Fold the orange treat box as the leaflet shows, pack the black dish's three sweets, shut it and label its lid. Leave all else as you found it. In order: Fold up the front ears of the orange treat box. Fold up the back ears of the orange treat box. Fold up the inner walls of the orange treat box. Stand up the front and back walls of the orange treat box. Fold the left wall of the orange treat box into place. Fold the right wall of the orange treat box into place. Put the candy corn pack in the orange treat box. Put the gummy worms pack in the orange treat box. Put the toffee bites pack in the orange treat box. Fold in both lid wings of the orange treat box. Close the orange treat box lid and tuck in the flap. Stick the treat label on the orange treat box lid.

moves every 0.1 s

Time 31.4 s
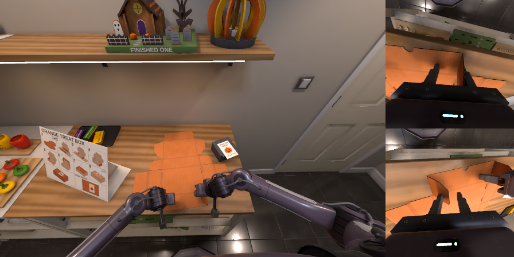C547 R504685313465591521406467488035e596611262 L464697307500597526401503487050e408623228 E493546

R485525497501500495500
R491524498501500494500
R496515499501500495500
R501503500501500497513 L501500499500500500512
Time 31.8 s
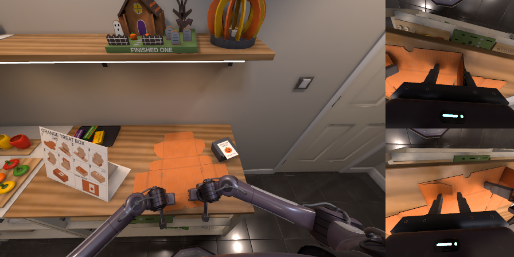C547 R500694312473594523404475488035e589615264 L464697307500596526401503487050e408623228 E493546

R510486501500500501500 L500488499500500498500
R520469502499500502527e521486499 L497472499500500497500
R528461502500500500500e522483502 L494461499501500495500
R531464504501500496535e518485504 L490459500501500493508
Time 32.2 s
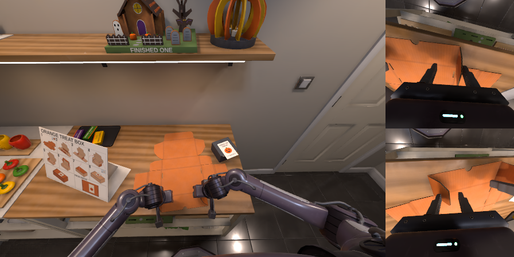C547 R507683313473593523404475488049e596611263 L463687307505596527401508487062e411624221 E493546

R531471513501500493500 L484463508501500494500
R527478525501500492500 L481469519501500495500
R517488538500500494500 L481483532500500498500
R508497547500500495500 L483495542499500502500e512501544
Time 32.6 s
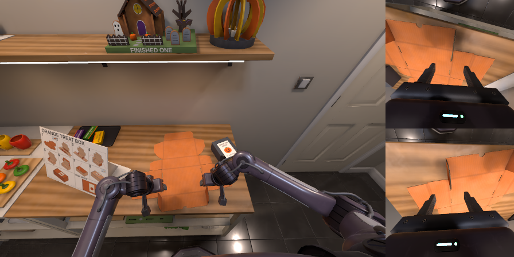C547 R518674324482595524402484488070e596607270 L455674316511595528402515488070e427629224 E493546

R504500548500500496500 L484500546499500504500
R503500547501500497500 L483500545500500503500
R503500546501500497500 L483500543500500503500
R504500545501500496500 L484500543500500504500
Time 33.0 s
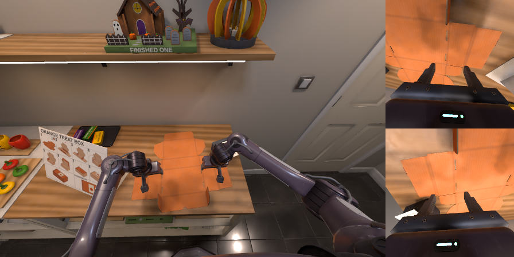C547 R520675341486596524401489488070e587606278 L449675332507596527401511488070e425626241 E493546

R504502546501500496500 L485502544500500504500
R503507545501500497500 L485507542500500503500
R502520535501500498500 L488520533500500502500
R502530522501500498500 L492530522
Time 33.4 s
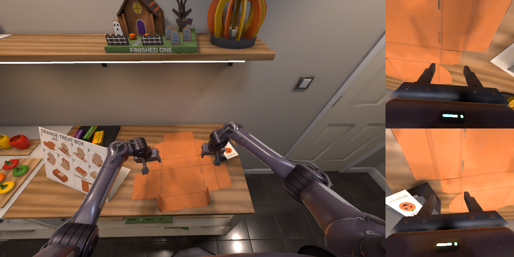C547 R521677362491597524401494487070e577603288 L443677352503597526401506488070e421619257 E493546

R502522509 L495521509501500501500
L498506500
hold
hold
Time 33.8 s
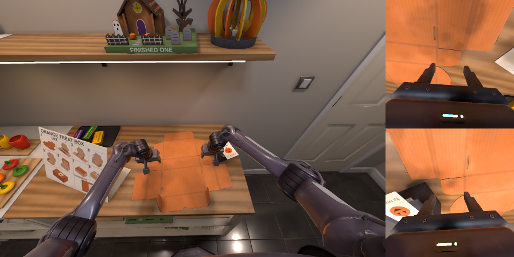C547 R522685366492596525401495487070e574604289 L441685356502597526401505488070e420617259 E493546

R500500499
hold
L500500500
L500500500
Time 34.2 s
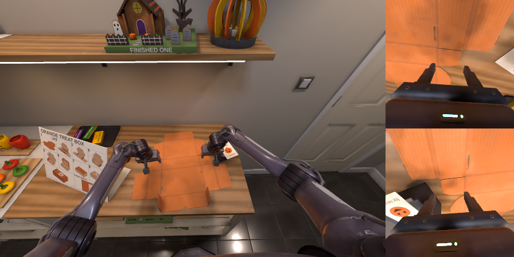C547 R521685366492596525401495487070e574604289 L441685356502597526401505488070e420617259 E493546

L501499499
hold
hold
hold
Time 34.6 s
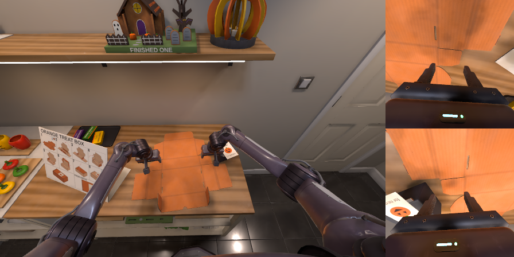C547 R521685366492596525401495487070e574604289 L442685356502597526401505488070e420617259 E493546

R495514499500500501510 L502513499501499499510
R491527499 L504527499
R493529499500500499500 L504528499
R495521499501500498500 L504520500
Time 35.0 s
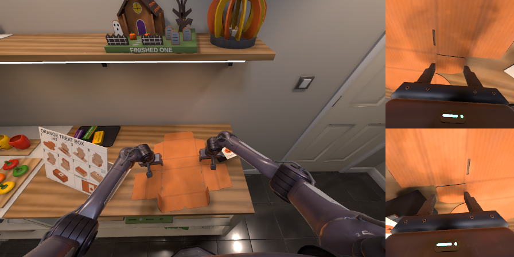C547 R519695366492597525401495487070e569605289 L443695356502596527401506487074e420617260 E493546

R494511498 L507511500
R494503497 L510503499
R494502497 L510501500
R496502498 L509500500
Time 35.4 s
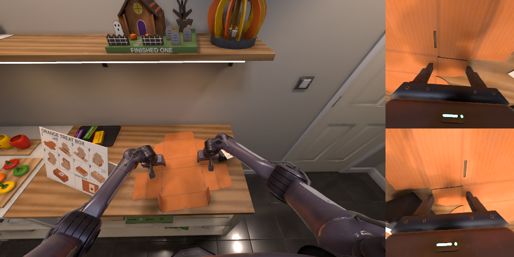C547 R517697367493596526401497487081e567606290 L445697357501596527401504486082e422617262 E493546

L508498500
L508495500
L509489500501501495500
L510483500501501493493
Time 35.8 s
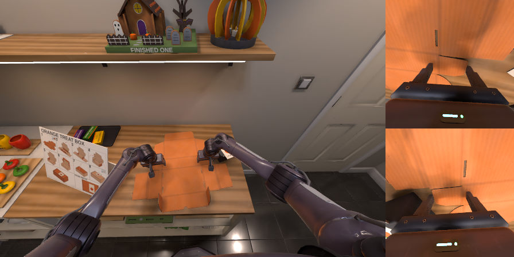C547 R517697366494596526401497488081e567606290 L445694357503596527401507487083e422617261 E493546

R496502498 L512478500501500490500
L515475501502500487483
L519476501502501486500e503501501
Re494497504 L526480501502502486483
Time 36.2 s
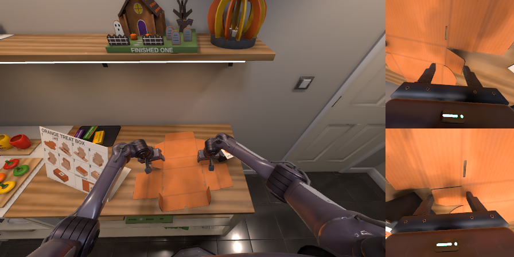C547 R518697367494596526401497488082e567606291 L448683358516594529403521486063e422618260 E493546

L530487502501501487500
L535497503501501489485
L535509503501501491500
R498502499 L529509505501500495493
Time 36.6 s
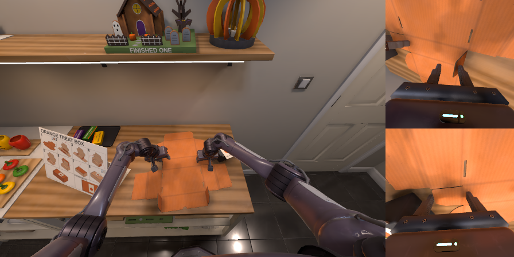C547 R516697366494597525401497488081e566605291 L460683359528591530406532487036e426618261 E493546

L524514502501500499500
L520521501501500502500
L515525500500500505500
L509524501499500506500
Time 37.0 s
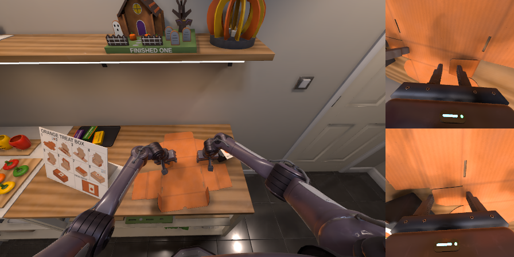C547 R516697366494597525401497488081e566605291 L468691360524592530405529487035e430618263 E493546

L504515500499500505500
L499503499500500504515
L490493497499500506500
L480484496498500509500
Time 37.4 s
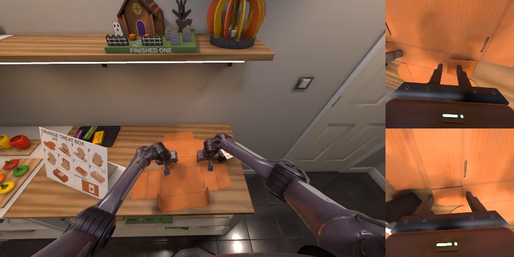C547 R516697366494597525401497488081e566605291 L468693360516595528403520487035e431617264 E493546

L473493496498500512500
L472510496498500513500
L482518497499500509500
L494517498
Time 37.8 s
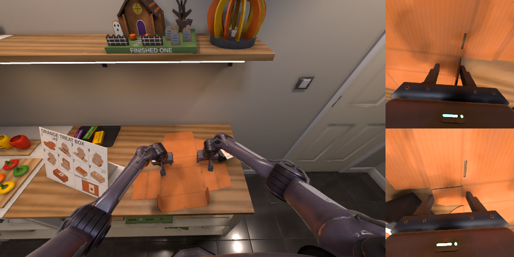C547 R516697366494597525401497488081e566605291 L458696359500597526401504487050e428616265 E493546

L499510499
hold
hold
hold
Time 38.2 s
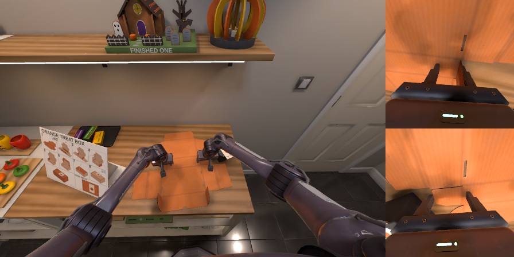C547 R516697367494596526401497488081e566605291 L457697359500596526401504487050e428616266 E493546

hold
R496501499500499502500
R495501499499500503500
R494501499
R494501498500499502500
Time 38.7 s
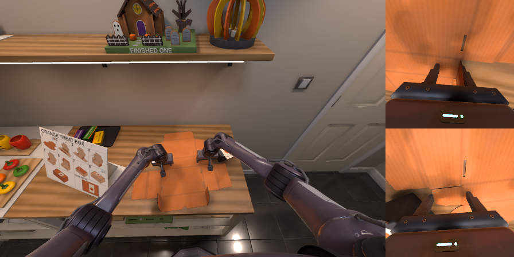C547 R516697367493597525401496488082e565605291 L457697359500596526401504487050e428616266 E493546

R494499498
R494496498500499503500
R493490498500499505500
R493484498499500507494
